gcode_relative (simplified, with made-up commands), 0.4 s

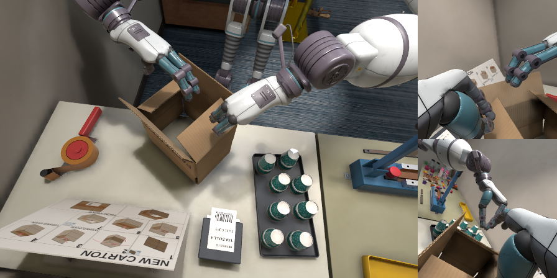R 687 -108 317, 15 33 -93, 39 85 36, 119, tips 20 -43 132, 30 159 131, 6 158 133. L 738 46 309, -1 -45 -89, -89 42 -20, 0, tips 21 -51 152, 30 -66 155, 6 -65 154. Base. Camera 1032 104 784, -44 -12 -89, -33 95 3

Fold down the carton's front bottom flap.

T1 G91 G1 X12.6 Y7.8 Z-6.4 A-4.5 B2.1 C-0.1 S119.0
T1 M100 (thumb) -0.6 11.9 10.4
T1 M100 (index) 0.1 -7.2 7.2
T1 M100 (middle) -0.1 -8.3 8.0
T2 G91 G1 X-16.6 Y2.6 Z17.8 A1.6 B-2.6 C1.0 S0.0
